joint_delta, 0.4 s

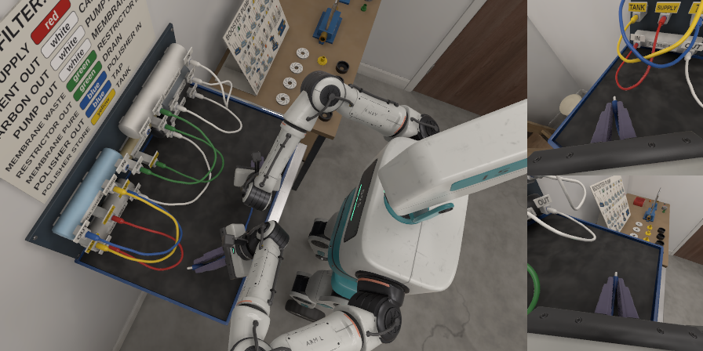R joints 115 -10 -128 91 104 -94 -19, 432 -108 17, 20 -68 -70, -96 -28 0, 11. L joints 121 38 -128 134 59 -89 -48, 460 262 48, 58 41 -71, 58 -82 0, 12. Torso joints 392. Base. Camera 343 349 1030, 5 -38 -92, -93 -36 10

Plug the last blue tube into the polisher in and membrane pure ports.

R566529538551466505413489 L529552552510498540351488 B500500500
